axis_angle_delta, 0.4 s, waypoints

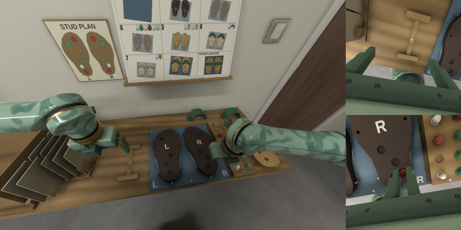R 404 -177 72, 25 4 -97, 14 -99 0, 13. L 386 222 138, 14 1 -99, 15 -99 1, 110. Base. Head 0 43. Camera 176 0 508, 74 0 -68, 0 -100 0

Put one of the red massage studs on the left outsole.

right position: -3.0 14.2 -0.1; rotation: 0.90 0.17 0.40 0.2; gripper: 0.0
left position: 0.0 0.0 0.0; gripper: 11.0
base: 0.0 0.0 0.0
head: -0.1 0.0
